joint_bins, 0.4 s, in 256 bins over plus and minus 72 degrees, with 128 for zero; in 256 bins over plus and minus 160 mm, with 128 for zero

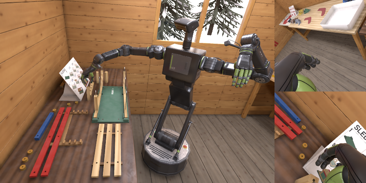R joints 59 78 -62 75 61 -56 41, 498 -621 187, -1 0 -100, 79 -61 0, 36, tips 15 21 124, 23 72 125, 7 73 125, -10 40 66, -21 39 60. L joints 119 82 -68 114 89 -106 39, 360 399 489, 1 0 -100, -99 -17 -1, 96, tips 15 12 123, 21 -106 124, 4 -106 125, -13 -107 122, -28 -104 102. Torso joints 465. Base. Camera 1340 408 831, -74 -47 -48, -56 82 7

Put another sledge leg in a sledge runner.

124 129 127 122 133 136 122 96 128 128 128 128 128 128 128 128 128 128 128 128 128 128 128 128 128 128 128 128 128 128 255 128 128 128 128 128 128 128 128 128 128 128 128 128 128 128 128 128 128 128
